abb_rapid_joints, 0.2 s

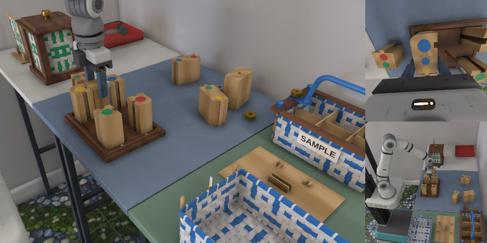R joints -27 18 119 0 43 -156, 449 202 91, 0 0 -100, 7 -100 0, 52. Torso joints 421. Base. Camera 164 -538 517, 50 65 -57, 80 -60 2
MoveAbsJ [-27.5,18.0,119.1,0.1,43.1,-156.4], vmax, fine, tool0;
g_MoveTo 52.4;
Set_torso [421.2];
Set_base [0.0,0.0,0.0];

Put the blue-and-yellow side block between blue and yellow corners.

g_MoveTo 62.4;
